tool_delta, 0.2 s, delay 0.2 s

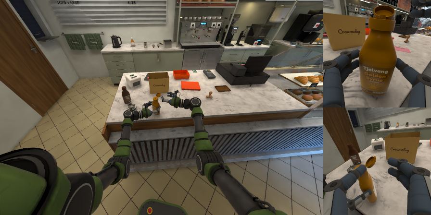R 31 508 660, -58 17 80, 81 7 58, 44, tips 0 -31 145, 12 30 146, -12 30 147. L -52 615 667, 58 9 81, 81 0 -58, 66, tips 0 42 145, 12 -41 146, -12 -41 146. Camera 717, 0 69 72, 100 0 0

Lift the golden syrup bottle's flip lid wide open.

R502495463500500500499t500501499i500500500m500500500 L507438505526500497485t500471494i500524496m500524496
